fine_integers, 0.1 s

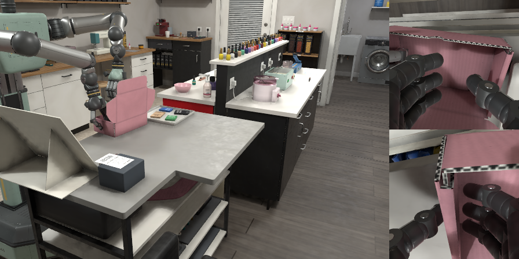R 550 31 40, 30 -5 -95, 13 99 -2, 15, tips 0 -16 143, 23 19 146, 0 17 146, -23 15 146. L 523 187 142, 5 -16 -99, 14 98 -16, 25, tips 0 23 145, 23 -20 146, 0 -20 146, -23 -21 147. Base. Camera 1583 -1079 588, -41 84 -36, 90 44 1
55001,3055,4022,1830,28233,-509,1464,0,-1564,14292,2303,1851,14572,0,1671,14569,-2303,1515,14558,52264,18666,14157,2106,30643,-2486,2527,0,2269,14458,2303,-2031,14608,0,-2028,14593,-2303,-2054,14657,0,0,0

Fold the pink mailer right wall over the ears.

54419,3059,4458,2061,29307,-270,1958,0,-1949,14419,2303,1878,14628,0,1796,14630,-2303,1752,14620,51923,19806,14800,2393,30580,-1720,2505,0,2278,14455,2303,-2040,14602,0,-1956,14593,-2303,-2063,14652,-6,5,2
